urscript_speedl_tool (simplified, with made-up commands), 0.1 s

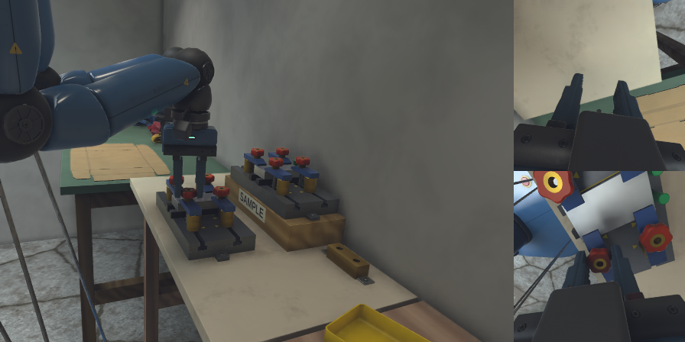R -112 236 675, 0 100 0, 98 0 20, 30. L -204 226 980, 0 100 0, -100 0 8, 40. Base. Camera 1046, 2 27 96, 100 -8 0

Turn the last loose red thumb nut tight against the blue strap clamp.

right: speedl(in_tool([-0.009, 0.000, 0.000, 0.04, 0.02, 2.19]), a=5)
right: rq_move(255)
left: speedl(in_tool([0.000, 0.000, 0.000, 0.00, 0.00, 0.00]), a=5)
left: rq_move(145)
set_base([0.000, 0.000, 0.00])
